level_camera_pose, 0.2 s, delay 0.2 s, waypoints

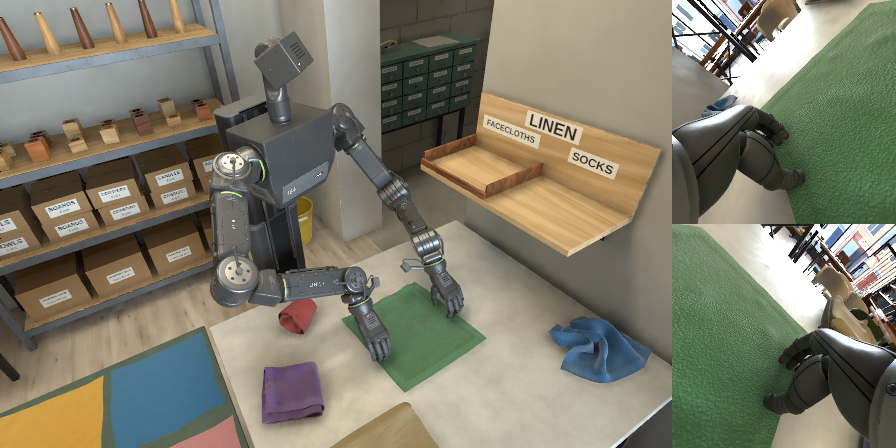R 44 893 673, 0 100 0, 55 0 -84, 43, tips 12 11 104, 18 67 106, 3 67 105, -11 68 102, -23 69 92. L 237 893 793, 1 100 -1, -53 1 85, 44, tips 13 -11 104, 18 -68 105, 4 -67 105, -11 -68 102, -23 -70 92. Base. Camera 907, -4 58 81, 100 8 0
R511723418500600500555500416043t500500500i500500500m500500500r500500500l500500500 L559723448501600499447501585044t500500500i500500500m500500500r500500500l500500500 B500500500

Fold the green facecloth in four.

R511724418500600499555499416031t501510499i500494499m500497499r500494500l500494500 L559724448500600500447500585031t501489499i500505501m500503500r500506500l500506500
